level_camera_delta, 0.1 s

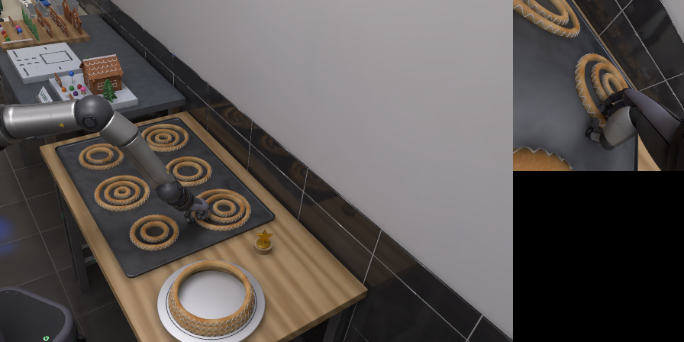R -100 1022 1086, 0 100 0, 82 0 58, 3, tips 15 29 89, 15 53 90, 5 37 58, -8 34 52. Base. Camera 1022, 5 60 80, 100 -9 0

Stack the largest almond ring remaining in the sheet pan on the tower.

R501481501500500500497t501510495i502489495m500500498r500500499 B500500500
